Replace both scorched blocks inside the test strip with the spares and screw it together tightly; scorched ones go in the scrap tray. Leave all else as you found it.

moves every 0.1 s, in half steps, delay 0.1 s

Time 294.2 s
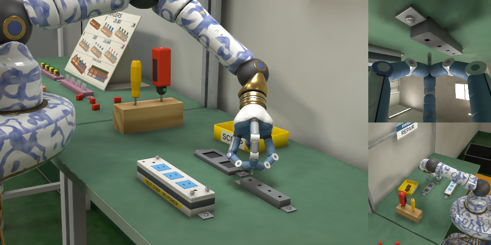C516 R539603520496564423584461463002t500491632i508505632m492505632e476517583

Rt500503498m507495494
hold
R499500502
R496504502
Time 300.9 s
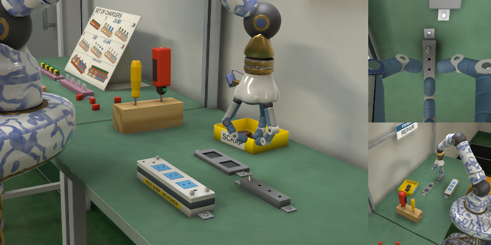C516 R539590525500600500600500502024t500480633i517510633m483510632e473480537

Rt500458515i538522515m462522515
Rt500450508i545526507m455526507
Ri531518501m469518501
Rt500478497i519511497m481511497
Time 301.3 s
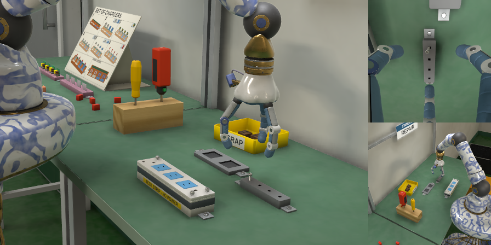C516 R539590525500600500600500502104t500440649i552530649m448530650e473480537

hold
hold
Rt500498500
R500502500t500505501i498499500m502499500
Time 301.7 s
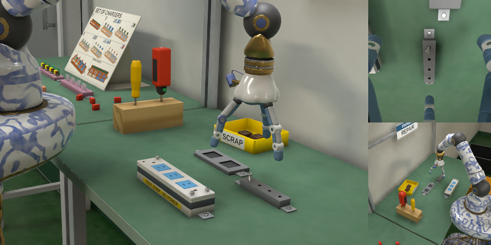C516 R539590525500600500600500502142t500419647i570541647m430540647e473480537

R501516498t500515500i493496500m507496500
R499534497t500512500i490494500m510494500
R499546497t500509499i490494499m509495499
R501548498t500505499i491495499m509495499
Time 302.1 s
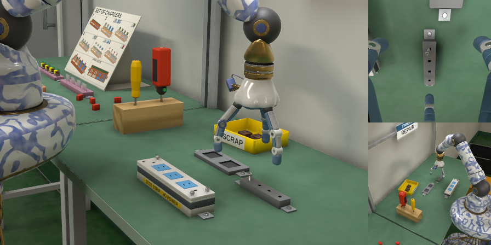C516 R539594525500600500600500502129t500430647i564537647m436537647e475482536

R501540498t500504500i490494500m510495500
R501530498t500504500i489494500m511494500
R501516498t500505500i489494500m511494500
R500506500t500507500i489494500m510494500
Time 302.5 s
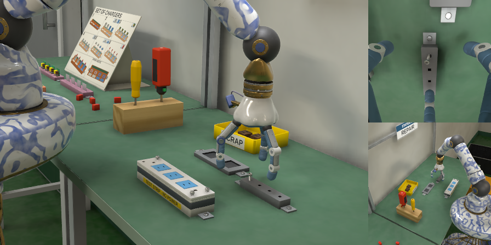C516 R539602525500600500600500502107t500436647i552530647m448530647e478487536

Rt500508500i489494500m510494500
Rt500508500i489494500m511494500
Rt500509500i490494500m510494500
Rt500509500i490494500m510494500
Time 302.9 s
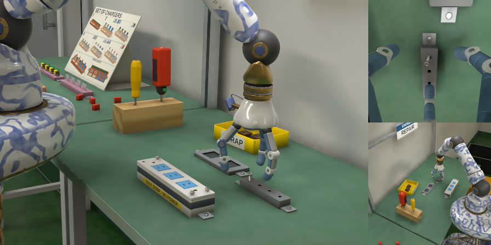C516 R539603525500600500600500502082t500445647i539523647m460523647e478487536

Rt500509500i490494500m510494500
Rt500512500i490494500m510494500
Rt500512500i490494500m510494500
Rt500512500i490494500m510494500
